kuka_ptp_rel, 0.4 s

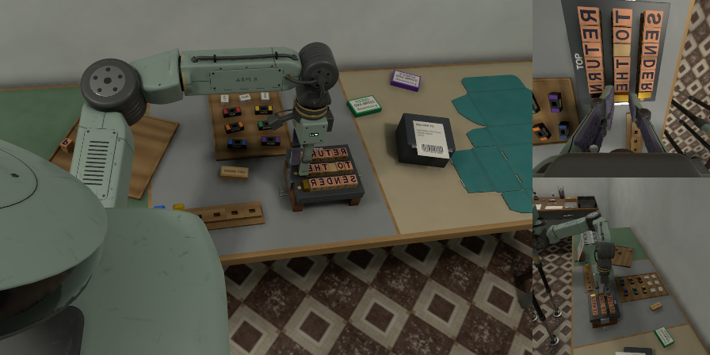R joints -1 108 86 91 -114 -93 -4, 571 -389 101, -11 -1 -99, -99 -6 11, 23. Torso joints 606. Base. Camera -33 -188 865, 59 -12 -80, -11 -99 7

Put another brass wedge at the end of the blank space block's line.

PTP_REL {A1 -0.35, A2 1.88, A3 1.48, A4 4.12, A5 3.00, A6 2.68, A7 -2.77}
GRIP(19.0)
